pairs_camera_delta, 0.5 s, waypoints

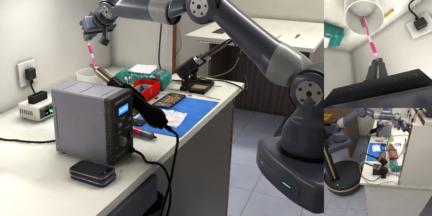R -263 -255 1588, -49 31 81, -80 21 -56, 7. Camera 1314, 0 -94 -35

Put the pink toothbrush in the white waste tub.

position x=-2 y=+74 z=+31 rotation rx=+0.0 ry=+0.0 rz=-0.1 grip=-7
